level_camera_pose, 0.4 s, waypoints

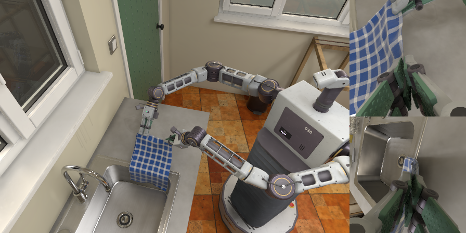R -164 1042 803, -28 67 -69, 19 74 64, 4. L -17 1031 735, -53 74 42, 27 -32 91, 3. Camera 2090, 1 75 66, 100 -1 0
R459761451472567431519574564004 L496758434447574542527468591003

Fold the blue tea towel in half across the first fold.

R462766458472566431519575564000 L499764440447574541527468591006
